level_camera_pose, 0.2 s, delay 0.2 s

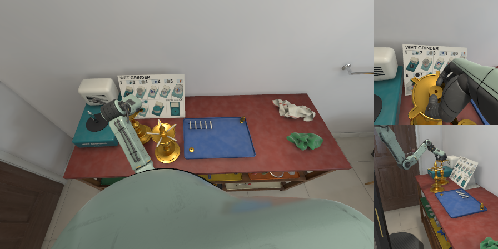R -312 678 533, -36 91 20, 49 0 87, 17, tips 24 31 130, 23 80 131, 8 54 76, -13 52 67. Base. Head -23 57. Camera 939, 0 84 55, 100 0 0
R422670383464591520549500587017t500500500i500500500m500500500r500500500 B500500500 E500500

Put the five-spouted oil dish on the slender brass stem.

R422672383464591520549500587002t502517492i503484493
